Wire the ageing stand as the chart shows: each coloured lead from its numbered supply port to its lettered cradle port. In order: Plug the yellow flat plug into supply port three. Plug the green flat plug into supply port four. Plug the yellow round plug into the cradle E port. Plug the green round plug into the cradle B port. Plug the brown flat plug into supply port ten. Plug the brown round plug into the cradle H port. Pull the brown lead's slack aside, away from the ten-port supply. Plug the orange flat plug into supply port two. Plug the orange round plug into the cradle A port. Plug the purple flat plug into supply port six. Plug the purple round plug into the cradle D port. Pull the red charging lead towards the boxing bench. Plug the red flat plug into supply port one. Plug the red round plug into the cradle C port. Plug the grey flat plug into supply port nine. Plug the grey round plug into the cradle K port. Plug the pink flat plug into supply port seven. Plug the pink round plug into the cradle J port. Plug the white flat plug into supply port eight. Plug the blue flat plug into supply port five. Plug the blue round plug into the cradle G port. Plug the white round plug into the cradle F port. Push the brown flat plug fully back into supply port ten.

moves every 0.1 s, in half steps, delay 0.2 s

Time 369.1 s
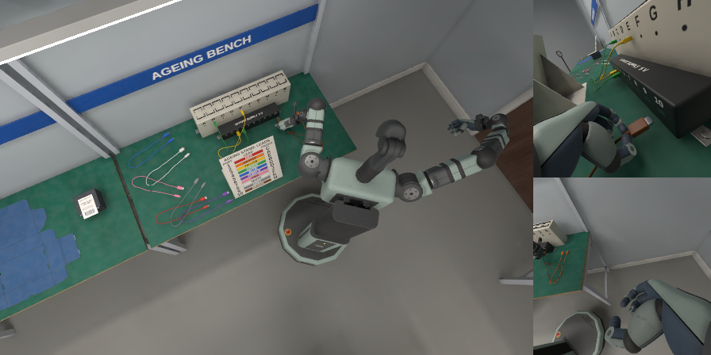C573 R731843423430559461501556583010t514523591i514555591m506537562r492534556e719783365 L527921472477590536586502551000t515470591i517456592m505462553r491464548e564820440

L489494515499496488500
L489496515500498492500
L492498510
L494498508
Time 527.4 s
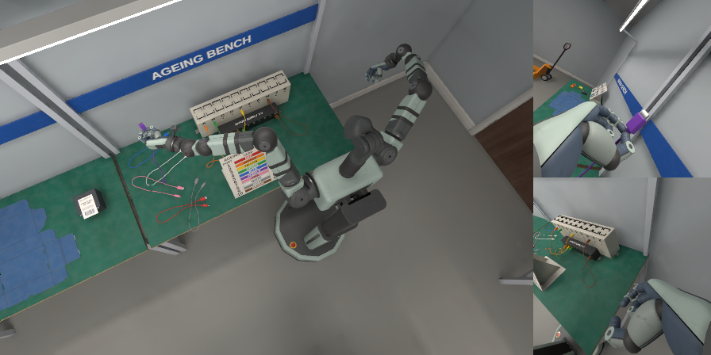C573 R641843492470559425448556565010t514523591i514555591m506537562r492534556e668782440 L386778390440510580580495560000t515466590i516453592m505462553r491463547e504758371

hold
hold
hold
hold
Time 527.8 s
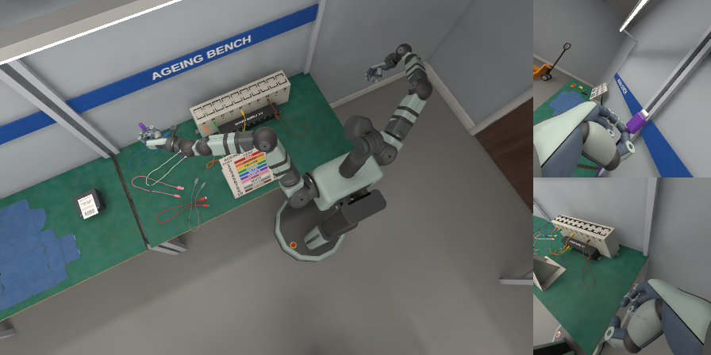C573 R641843492470559425448556565010t514523591i514555591m506537562r492534556e668782440 L386778390440510580580495560000t515466590i516453592m505462553r491463547e504758371

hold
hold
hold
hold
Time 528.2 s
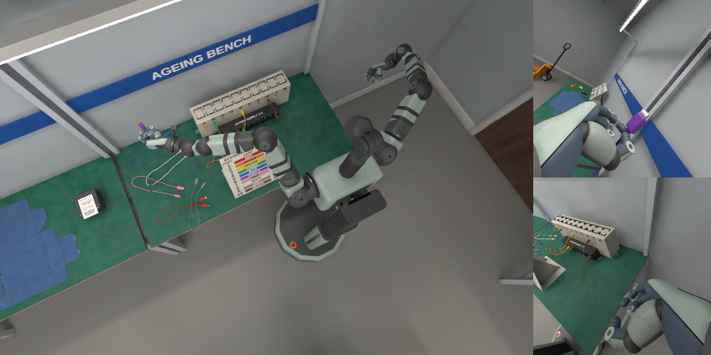C573 R641843492470559425448556565010t514523591i514555591m506537562r492534556e668782440 L386778390440510580580495560000t515466590i516453592m505462553r491463547e504758371

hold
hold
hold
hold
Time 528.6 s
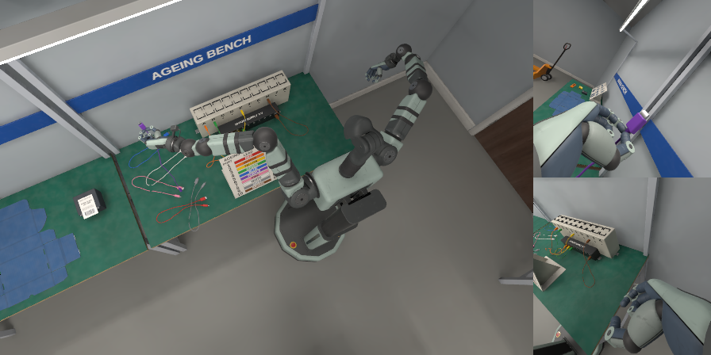C573 R641843492470559425448556565010t514523591i514555591m506537562r492534556e668782440 L386778390440510580580495560000t515466590i516453592m505462553r491463547e504758371

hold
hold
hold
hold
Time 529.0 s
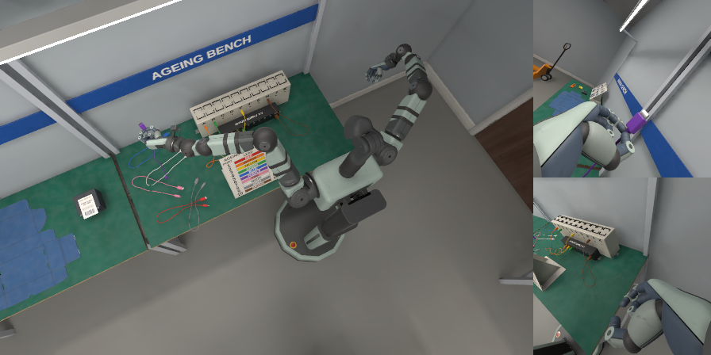C573 R641843492470559425448556565010t514523591i514555591m506537562r492534556e668782440 L386778390440510580580495560000t515466590i516453592m505462553r491463547e504758371

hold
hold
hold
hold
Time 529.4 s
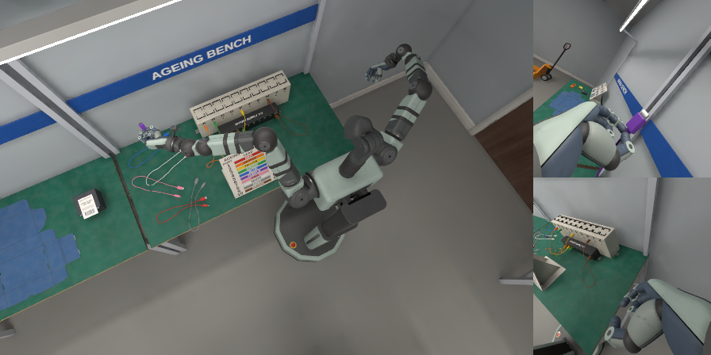C573 R641843492470559425448556565010t514523591i514555591m506537562r492534556e668782440 L386778390440510580580495560000t515466590i516453592m505462553r491463547e504758371

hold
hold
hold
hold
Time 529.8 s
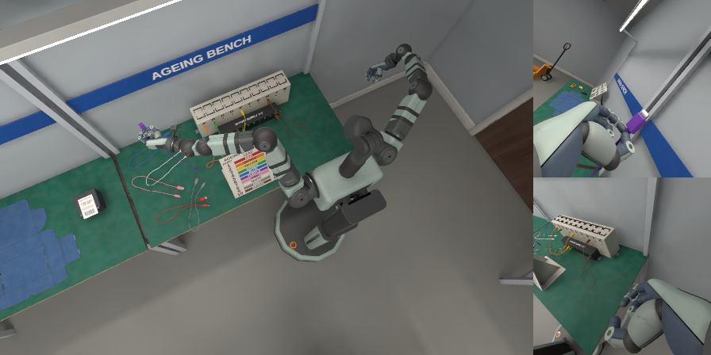C573 R641843492470559425448556565010t514523591i514555591m506537562r492534556e668782440 L386778390440510580580495560000t515466590i516453592m505462553r491463547e504758371

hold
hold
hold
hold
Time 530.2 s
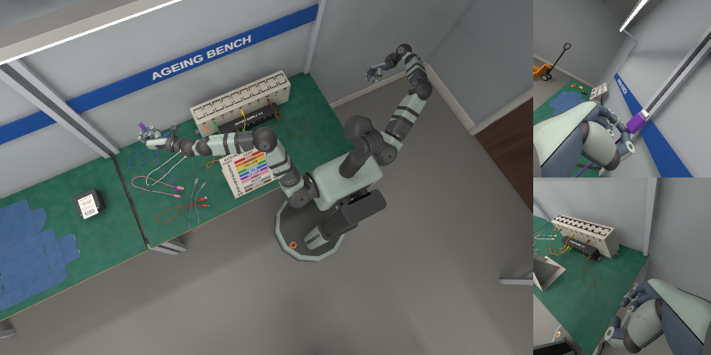C573 R641843492470559425448556565010t514523591i514555591m506537562r492534556e668782440 L386778390440510580580495560000t515466590i516453592m505462553r491463547e504758371

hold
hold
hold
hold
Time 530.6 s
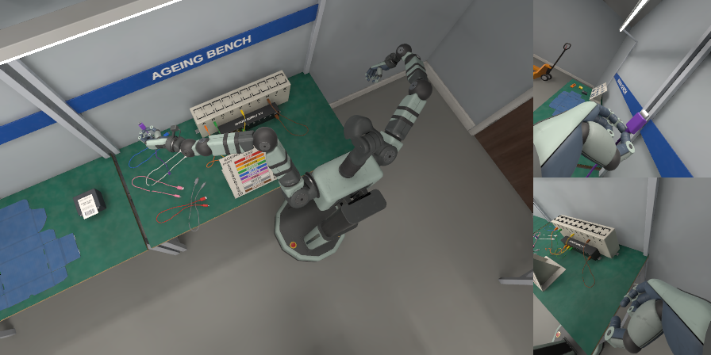C573 R641843492470559425448556565010t514523591i514555591m506537562r492534556e668782440 L386778390440510580580495560000t515466590i516453592m505462553r491463547e504758371

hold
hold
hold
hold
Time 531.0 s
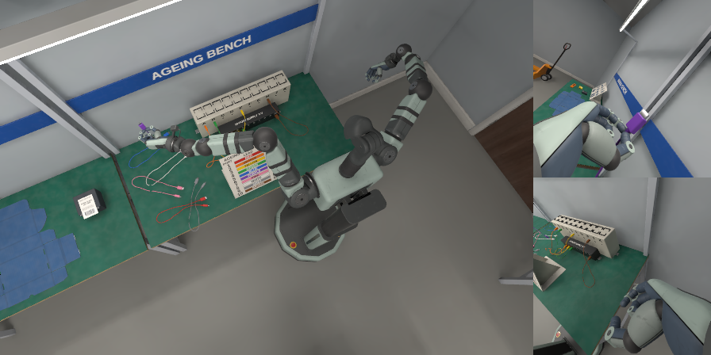C573 R641843492470559425448556565010t514523591i514555591m506537562r492534556e668782440 L386778390440510580580495560000t515466590i516453592m505462553r491463547e504758371

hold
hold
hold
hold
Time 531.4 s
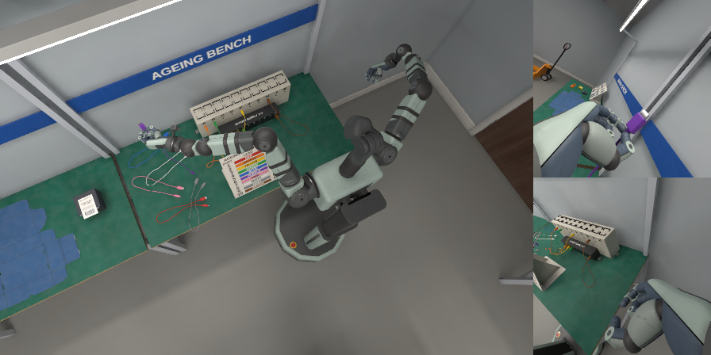C573 R641843492470559425448556565010t514523591i514555591m506537562r492534556e668782440 L386778390440510580580495560000t515466590i516453592m505462553r491463547e504758371

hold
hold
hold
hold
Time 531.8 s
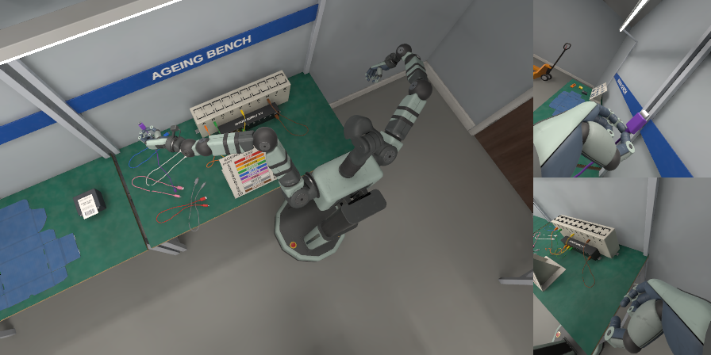C573 R641843492470559425448556565010t514523591i514555591m506537562r492534556e668782440 L386778390440510580580495560000t515466590i516453592m505462553r491463547e504758371

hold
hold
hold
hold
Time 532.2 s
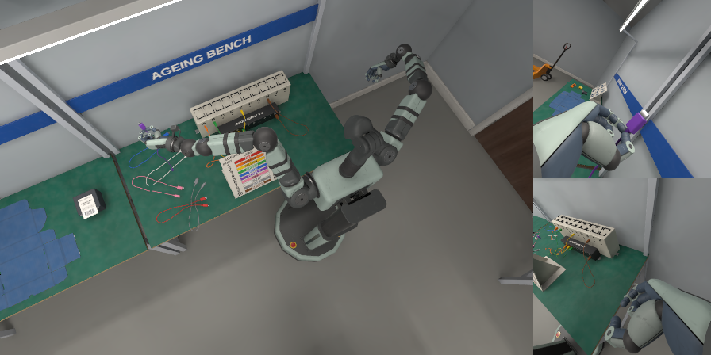C573 R641843492470559425448556565010t514523591i514555591m506537562r492534556e668782440 L386778390440510580580495560000t515466590i516453592m505462553r491463547e504758371

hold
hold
L504518502
L508538511
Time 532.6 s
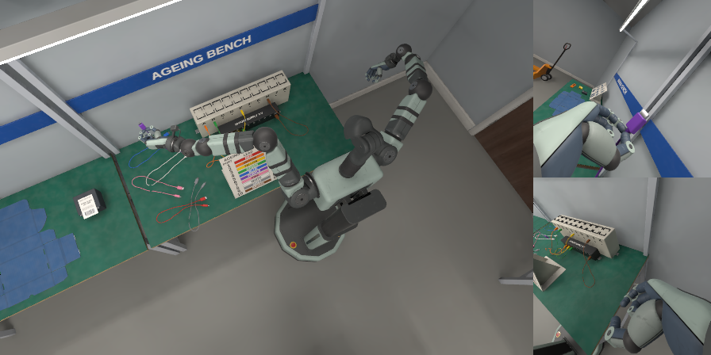C573 R641843492470559425448556565010t514523591i514555591m506537562r492534556e668782440 L386778390440510580580495560000t515466590i516453592m505462553r491463547e504758371

L510546516498502499500
L514546521497504496500
L519544521496504496500
L522542522494504495500
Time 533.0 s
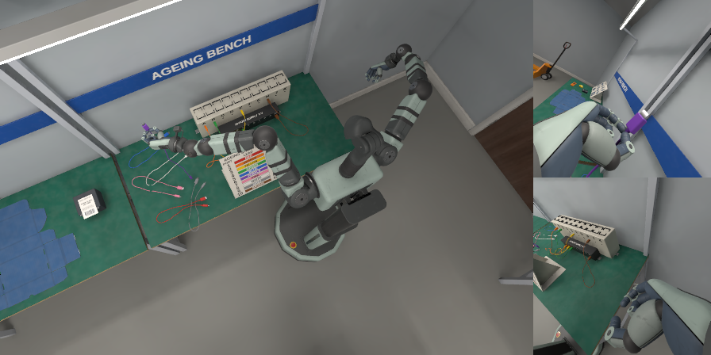C573 R640843492470559425448556565010t514523591i514555591m506537562r492534556e668782440 L388786393441511580580495560000t515466590i516453592m505462553r491463547e504760374

L528536525494506495500
L533530528492506494500
L537524529492506494500
L539518529494506495500
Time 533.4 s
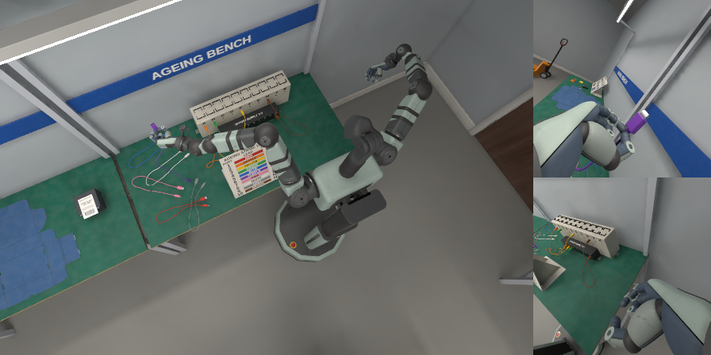C573 R641843492470559425448556565010t514523591i514555591m506537562r492534556e668782440 L393795399445517582582495557000t515466590i516453592m505462553r491463547e507761378

L544512528495504497500
L545506527496502498500e541502525
L544504524e540504522
L538504519e534502517
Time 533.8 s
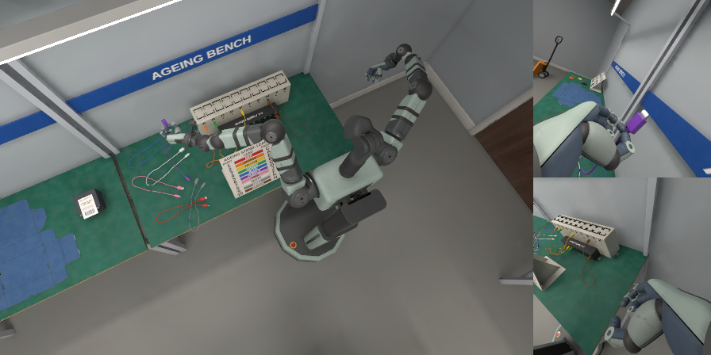C573 R641843492470559425448556565010t514523591i514555591m506537562r492534556e668782440 L401799405448523582584495554000t515466590i516453592m505462553r491463547e513761381

L522500509e520502510
hold
hold
hold
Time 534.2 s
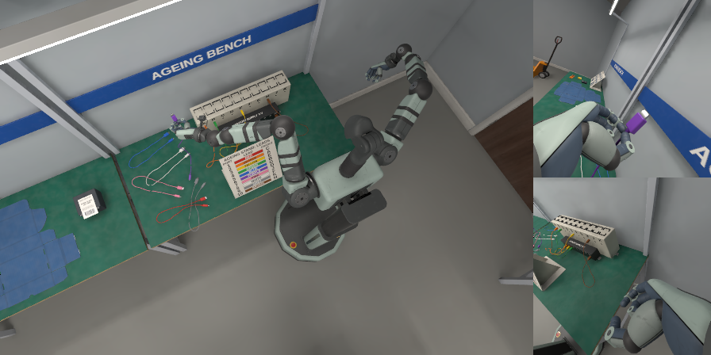C573 R641844492470559425448556565010t514523591i514555591m506537562r492534556e668782440 L409800410448523582584495554000t515466590i516453592m505462553r491463547e520761384

hold
hold
hold
hold
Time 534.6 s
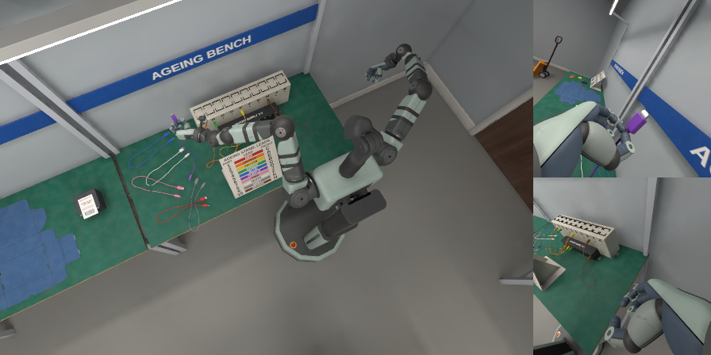C573 R640843492470560425448556565010t514523591i514555591m506537562r492534556e668782440 L409800410448523583584495554000t515466590i516453592m505462553r491463547e520761384

hold
hold
hold
hold
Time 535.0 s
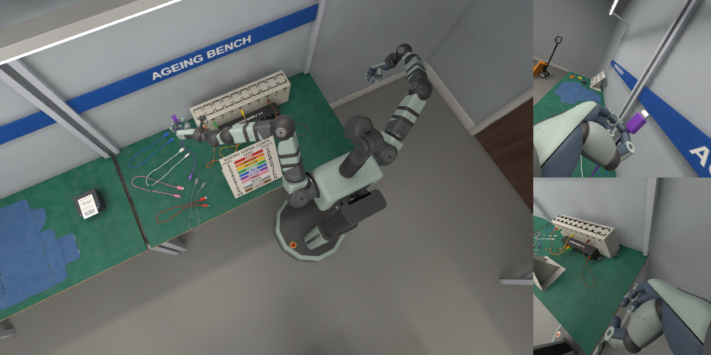C573 R641843492470559425448556565010t514523591i514555591m506537562r492534556e668782440 L409800410449523583584495554000t515466590i516453592m505462553r491463547e520761384

L504516496492500494500
L509532496483498489500
L513550495475494483500
L517568497466494479500
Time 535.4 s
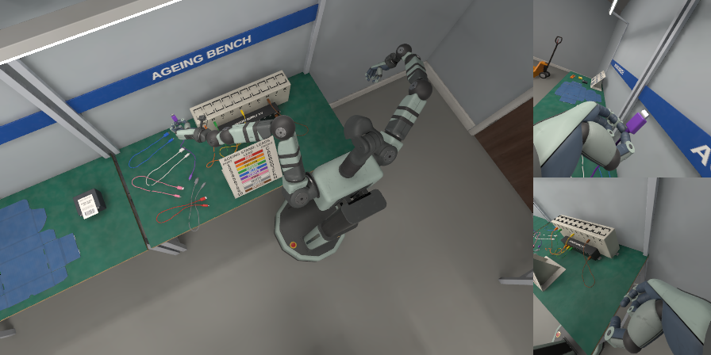C573 R641843492470559425448556565010t514523591i514555591m506537562r492534556e668782440 L410801410449526582584494554000t515466590i516453592m505462553r491463547e521761384

L521582497460494473500
L522592495454492471500e505534534
L522596495453492470500t501495497i501505497r500501501e501542538
L524594496455494469500t500496498e495542533
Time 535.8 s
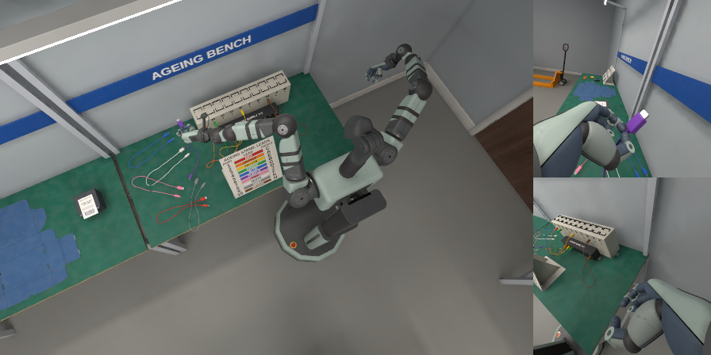C573 R641843492470559425448556565010t514523591i514555591m506537562r492534556e668782440 L414816410452553570581495559000t515466590i516453592m505462553r491463547e523764388

L522586495462494472500
L518576495469496478500i500504498
L513558495477498484500
L511538496485498490500
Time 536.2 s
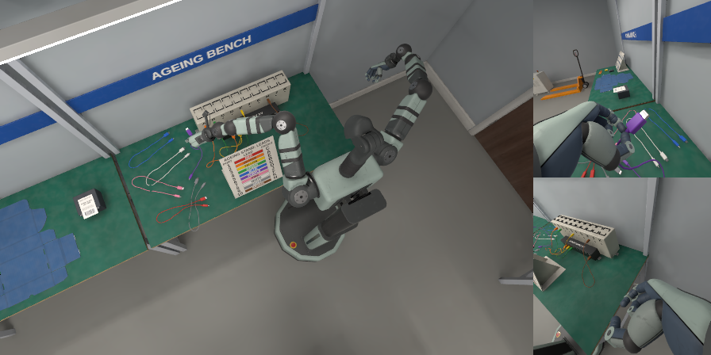C573 R641844492470559425448556565010t514523591i514555591m506537562r492534556e668782440 L419838409464582545577498564000t515466590i516453592m505462554r491464548e522772395

L506520496494498495500
hold
hold
hold
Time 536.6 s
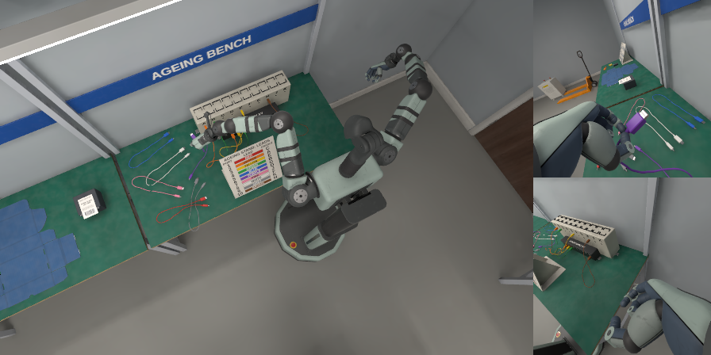C573 R641843492470559425448556565010t514523591i514555591m506537562r492534556e668782440 L422848409471590533575500566000t514466590i515453592m505462554r491464548e521777398

hold
hold
hold
B499500493
